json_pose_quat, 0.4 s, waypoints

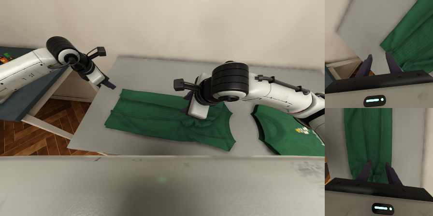R 398 -98 961, 40 13 -91, 88 -31 35, 50. L 558 281 931, 42 -4 -91, -70 -65 -29, 51. Base. Head 0 58. Camera 139 0 1350, 53 0 -85, 0 -100 0
{"right": {"position": [0.398, -0.098, 0.961], "rotation": [0.070, 0.784, 0.582, 0.205], "gripper": 0.050}, "left": {"position": [0.558, 0.281, 0.931], "rotation": [0.073, -0.886, 0.412, -0.201], "gripper": 0.051}, "base": [0.000, 0.000, 0.000], "head": [0.000, 1.014]}

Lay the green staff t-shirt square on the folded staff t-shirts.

{"right": {"position": [0.398, -0.096, 0.961]}, "left": {"position": [0.577, 0.240, 0.931], "rotation": [0.065, -0.870, 0.446, -0.203]}, "base": [0.000, 0.000, 0.073]}
